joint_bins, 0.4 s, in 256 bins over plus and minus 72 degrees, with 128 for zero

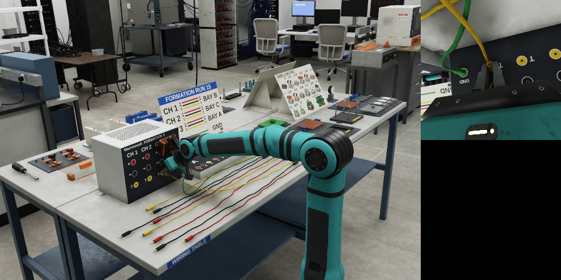R joints 9 -5 111 3 26 -3, 751 -100 79, 74 -9 -66, 13 99 0, 11. Camera -305 1071 795, 54 -77 -35, -83 -56 -5

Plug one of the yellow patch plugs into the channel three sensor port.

128 128 128 128 128 128 59
